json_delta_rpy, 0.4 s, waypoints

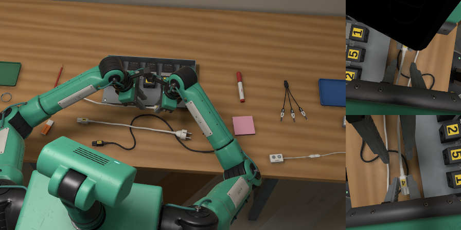R 592 -73 89, -2 41 -91, 100 7 1, 20. L 587 -19 119, 3 -43 -90, -100 -7 0, 30. Camera -243 -230 1539, 49 6 -87, 13 -99 1

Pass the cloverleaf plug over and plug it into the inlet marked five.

{"right": {"position": {"x": -0.3, "y": 0.5, "z": 0.0}, "grip": 0.00}, "left": {"position": {"x": 2.4, "y": -18.2, "z": -27.1}, "rotation": {"roll": -0.6, "pitch": -0.4, "yaw": 0.0}, "grip": 0.25}}
